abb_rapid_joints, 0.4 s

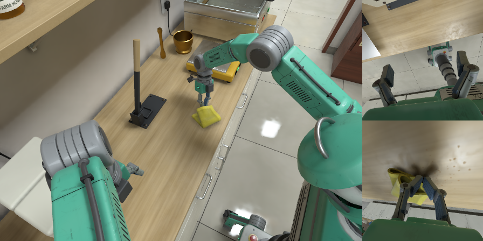R joints 123 8 -16 76 25 -63 -8, 557 -395 25, -15 27 -95, -41 -89 -18, 3. L joints 153 16 39 83 -29 -84 35, 496 188 348, 0 0 -100, 0 -100 0, 116. Torso joints 238. Base. Camera 291 241 828, 32 -50 -80, -87 -48 -4
T_ROB_R: MoveAbsJ [122.8,7.9,-16.4,76.2,24.6,-62.5,-7.7], vmax, fine, tool0;
T_ROB_R: g_MoveTo 2.9;
T_ROB_L: MoveAbsJ [152.7,15.9,38.9,83.2,-28.8,-84.1,34.8], vmax, fine, tool0;
T_ROB_L: g_MoveTo 116.0;
Set_torso [238.5];
Set_base [0.0,0.0,0.0];

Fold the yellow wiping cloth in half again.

T_ROB_R: MoveAbsJ [121.0,1.0,-19.3,75.2,21.4,-62.0,-2.6], vmax, fine, tool0;
T_ROB_R: g_MoveTo 0.0;
Set_base [0.0,-0.2,0.0];
